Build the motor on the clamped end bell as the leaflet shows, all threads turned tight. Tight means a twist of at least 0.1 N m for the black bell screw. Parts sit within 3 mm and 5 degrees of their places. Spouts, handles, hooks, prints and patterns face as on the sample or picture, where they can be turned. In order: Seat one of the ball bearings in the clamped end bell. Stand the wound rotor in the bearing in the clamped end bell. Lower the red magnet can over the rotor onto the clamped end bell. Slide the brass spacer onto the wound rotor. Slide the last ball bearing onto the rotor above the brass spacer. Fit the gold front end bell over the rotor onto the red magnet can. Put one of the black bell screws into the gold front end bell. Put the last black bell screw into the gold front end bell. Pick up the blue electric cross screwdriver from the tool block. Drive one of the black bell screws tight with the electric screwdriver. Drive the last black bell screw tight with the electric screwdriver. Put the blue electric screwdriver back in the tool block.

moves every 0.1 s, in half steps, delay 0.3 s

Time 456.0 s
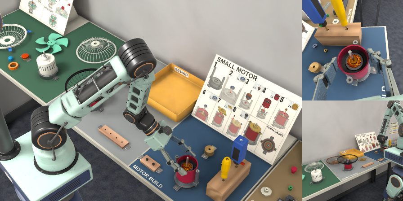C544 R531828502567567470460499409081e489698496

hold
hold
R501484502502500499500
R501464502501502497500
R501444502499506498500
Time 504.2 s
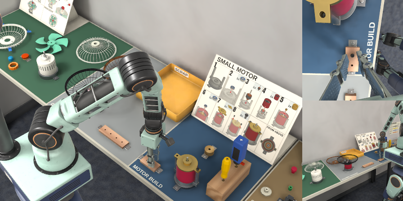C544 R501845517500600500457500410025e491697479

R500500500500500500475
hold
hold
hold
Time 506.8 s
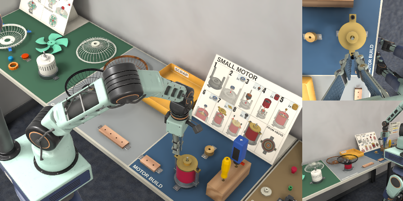C544 R524816509500600500455500410009e481689458

R502522503
R500518500
R497516499
R498516501
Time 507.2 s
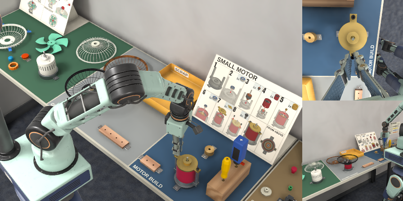C544 R524819510500600500455500410009e483690459

R500510500
hold
hold
R500500500
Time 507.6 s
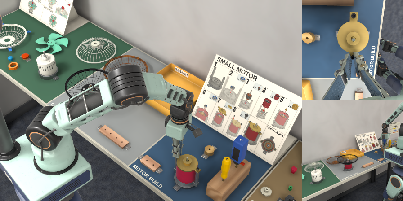C544 R524822510500600500456500410009e484692460

hold
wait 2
R500500500500500500513
hold
R500500500
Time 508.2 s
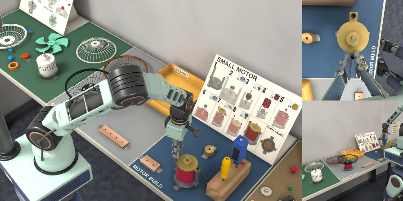C544 R524822510500600500456500410009e484692460

hold
hold
hold
R503486501500508500500
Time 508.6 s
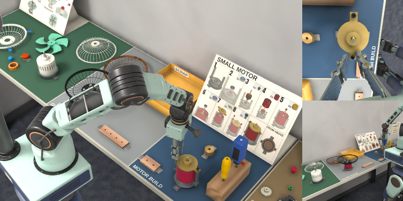C544 R524822510500600500456500410022e484692460

R507470500500518500504
R520446498500530500500
R535430498500540500508
R549418497500546500500
R558416496498550501505
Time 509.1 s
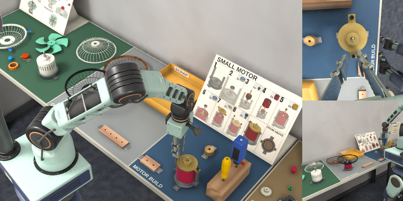C544 R526815509500600500444500417026e481688460

R560422495498552501500
R560428495500552500506
R561436494500552500500
R561446494499552498506
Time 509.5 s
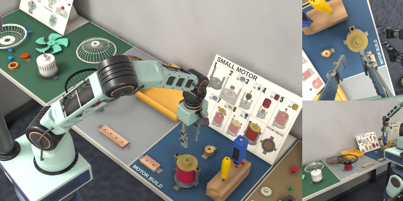C544 R538798508500600500418500443037e477684462

R561456497497552499500
R560462495498552501505e526522516
R561472494500552500500e529526514
R561478494499552498506e530528518
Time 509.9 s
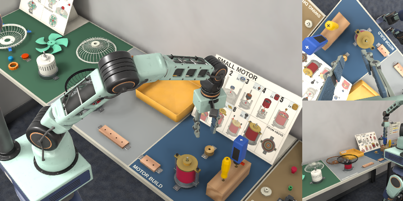C544 R551785507500600500402500479049e479685466

R560488495499552498500
R560496495499552498506
R561502494499552498500
R560510495499550498504
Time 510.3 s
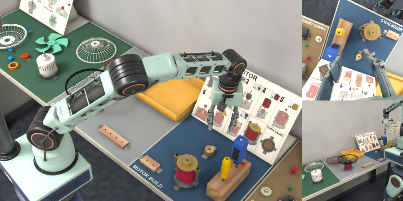C544 R565780505499600500403499524062e486692470

R553520495499546498500
R544526496499540498500
R528530498499530498500
R513532498499522498500
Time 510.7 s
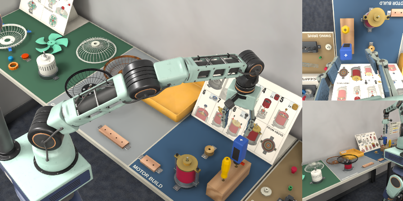C544 R576782504499600500416499554070e494702476

R503520501
R500506500
hold
hold
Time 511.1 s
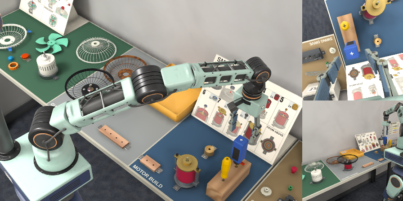C544 R580788504500600500426500567070e497707478

R501516497
R499532496
R499548496
R501558497
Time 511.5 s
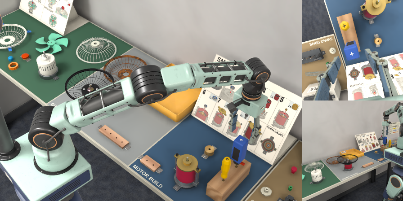C544 R580790503500600500426500567070e497707477

R500558500
R500552500
R499540498
R500528500
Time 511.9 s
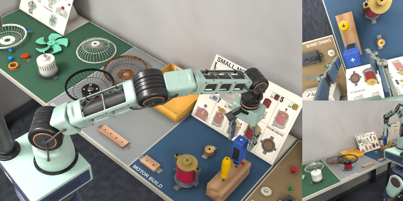C544 R580802503500600500426500567070e499711477

R500514500
hold
hold
R500500500500500500460
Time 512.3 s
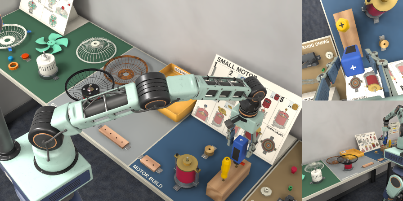C544 R580807503500600500426500567070e500713477

R500500500500500500460
R500500500500500500460
R500500500500500500460
R500500500500500500460
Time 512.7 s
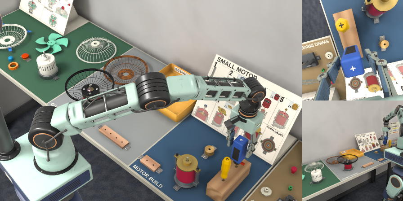C544 R580807503500600500426500567051e500713477

R500500500500500500490
R500500500500500500490
R500500500500500500490
hold
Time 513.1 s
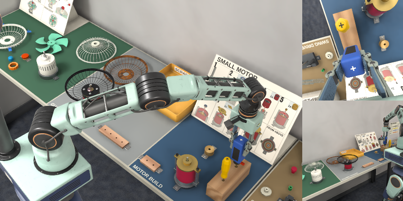C544 R580807503500600500426500567041e500713477

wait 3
R500482500
R500462500
R501434502
R500420500
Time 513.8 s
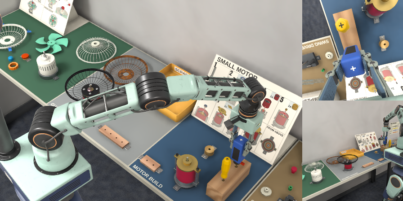C544 R580807503500600500426500567041e500712477

R496420501e487474495
R484432501
R461448503
R432456508
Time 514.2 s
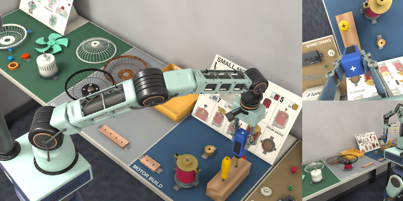C544 R580791503500600500426500567041e497707477

R406460509
R390462510
R383464510
R380464513499502503500
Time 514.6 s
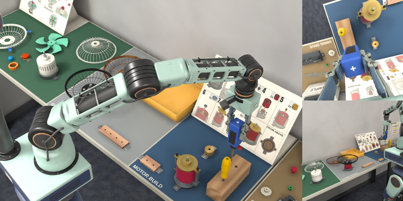C544 R567781505501600500426501567041e486692473

R384464512
R390466510
R408476508
R430488507
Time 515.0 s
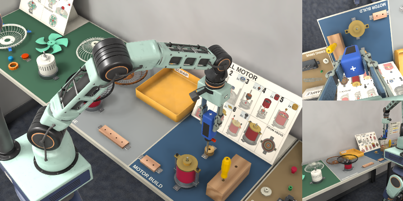C544 R541774507501600500426501568041e466674472

R456506506501500502500
R478518503
R494514502
R500504500
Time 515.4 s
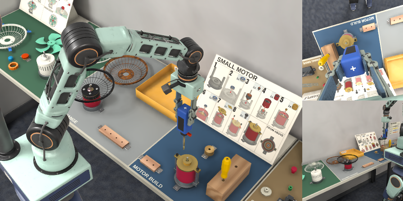C544 R525772509501600500426501568041e452667474

hold
hold
hold
R498512501
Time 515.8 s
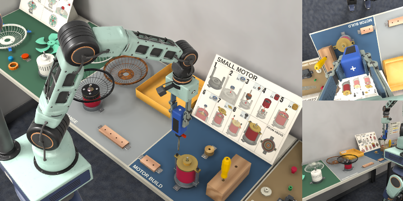C544 R524774509500600500426500568041e453668474

R494524502
R494528502
R498520501
R498516501
R500512500
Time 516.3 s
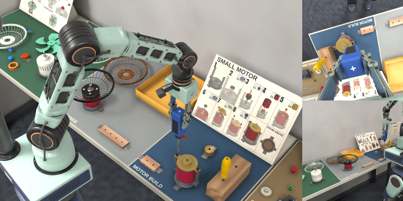C544 R524778510500600500426500568041e454668474

R500512500
R500516500e509506492
R500518500e510506493
R502520499
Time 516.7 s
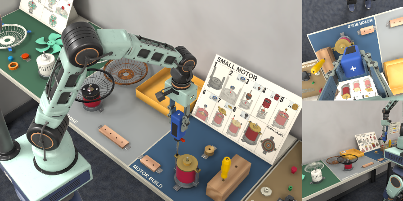C544 R523780510500600500426500568041e455669474

hold
R500520500
hold
R500520500
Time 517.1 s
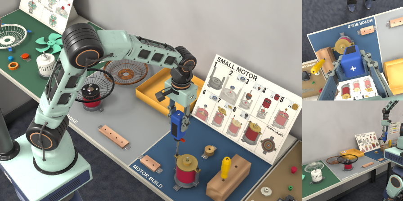C544 R523780510500600500426500568041e456669473

hold
hold
R500520500
hold
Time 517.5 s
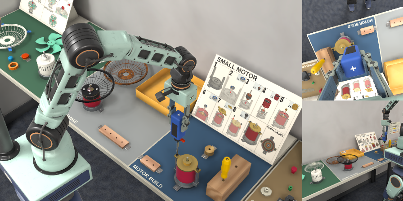C544 R523780510500600500426500568041e456669473

R500520500
hold
hold
R500520500
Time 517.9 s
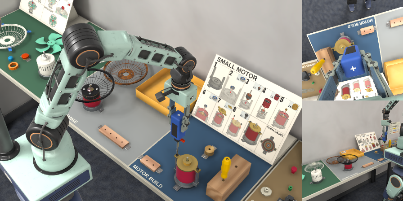C544 R523781510500600500426500567041e456669473

hold
R500520500
hold
hold
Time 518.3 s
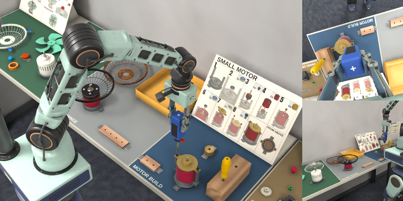C544 R523781510500600500426500567041e456669473

hold
R502520499
hold
hold
